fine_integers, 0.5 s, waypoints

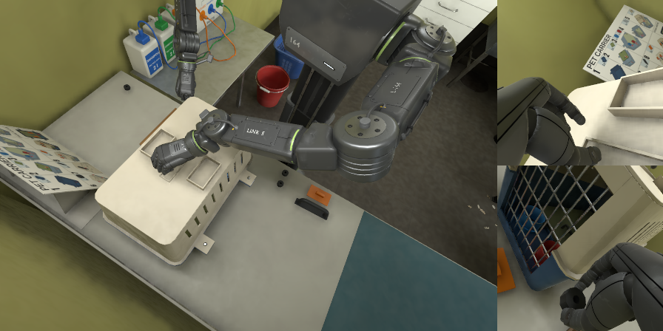R 319 -305 173, 2 1 -100, 75 67 2, 11, tips 13 23 104, 12 56 105, 5 38 53, -8 35 48, -18 35 43. L 579 -92 309, 26 -15 -95, -83 47 -31, 18, tips 12 -18 105, 13 -60 105, 6 -37 62, -8 -34 56, -18 -33 50. Base. Camera 690 209 903, -40 -22 -89, -67 73 12
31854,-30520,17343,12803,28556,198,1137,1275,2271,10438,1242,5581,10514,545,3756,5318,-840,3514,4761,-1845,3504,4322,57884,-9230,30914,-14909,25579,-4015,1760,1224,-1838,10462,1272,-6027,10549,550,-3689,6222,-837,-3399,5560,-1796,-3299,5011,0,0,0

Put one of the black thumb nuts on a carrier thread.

42991,-29875,21329,12650,28645,240,0,1394,3605,10031,1473,4296,10098,543,3750,5304,-841,3583,4699,-1819,3514,4314,57888,-9327,28815,-14813,25618,-4137,1775,1246,-1826,10481,1276,-6052,10558,548,-3688,6229,-862,-3405,5534,-1773,-3302,5021,-7,7,-3
